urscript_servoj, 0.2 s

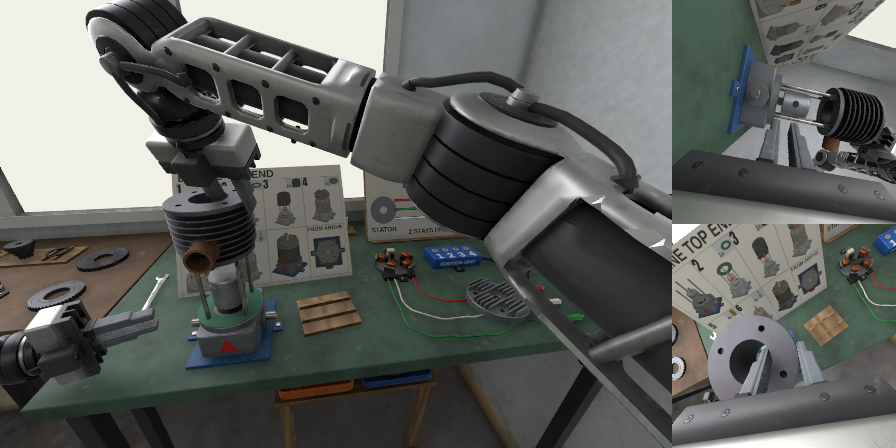R joints 113 -14 -79 54 -105 100 79, 516 107 279, 50 -9 -86, -24 -97 -4, 35. L joints 14 46 -2 84 -47 72 9, 481 270 87, 35 -94 0, 0 0 100, 13. Torso joints 352. Base. Head -6 24. Camera 133 -9 409, 91 -9 -42, -10 -100 0
servoj([1.9731, -0.2440, -1.3817, 0.9447, -1.8360, 1.7533, 1.3874]) # right
rq_move(173) # right
servoj([0.2491, 0.8008, -0.0364, 1.4663, -0.8278, 1.2635, 0.1546]) # left
rq_move(226) # left
set_torso([0.352])
set_base([0.000, 0.000, 0.0000])
set_head([-0.0992, 0.4275])

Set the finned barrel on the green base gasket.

servoj([1.9581, -0.2209, -1.3822, 1.0006, -1.8436, 1.7421, 1.4260]) # right
rq_move(195) # right
servoj([0.2460, 0.8014, -0.0346, 1.4698, -0.8274, 1.2624, 0.1543]) # left
set_base([0.000, 0.000, 0.0003])
